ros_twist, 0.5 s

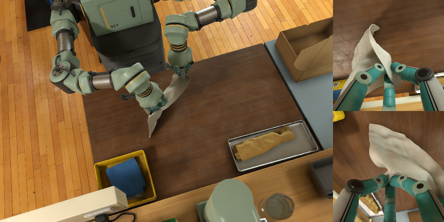R 540 41 1016, -2 21 -98, -71 68 16, 2, tips 0 -9 146, 6 7 146, -6 8 146. L 432 171 1008, 15 1 -99, -34 94 -4, 0, tips 0 12 147, 5 -2 149, -5 -1 148. Base. Camera 1003 17 1953, -42 5 -91, 27 96 -7

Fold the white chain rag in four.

right_twist: {linear: {x: 0.011, y: -0.038, z: 0.066}, angular: {x: 0.08, y: -0.22, z: -0.49}}
right_gripper: {position: 0.000}
right_thumb: {thumb_x: 0.000, thumb_y: 0.000, thumb_z: 0.000}
right_index: {index_x: 0.000, index_y: 0.000, index_z: 0.000}
right_middle: {middle_x: 0.000, middle_y: 0.000, middle_z: 0.000}
left_twist: {linear: {x: 0.097, y: 0.004, z: 0.065}, angular: {x: 0.06, y: -0.21, z: -0.39}}
left_gripper: {position: 0.034}
left_thumb: {thumb_x: 0.000, thumb_y: 0.000, thumb_z: 0.000}
left_index: {index_x: 0.000, index_y: 0.000, index_z: 0.000}
left_middle: {middle_x: 0.000, middle_y: 0.000, middle_z: 0.000}
cmd_vel: {linear: {x: 0.000, y: 0.000}, angular: {z: 0.000}}
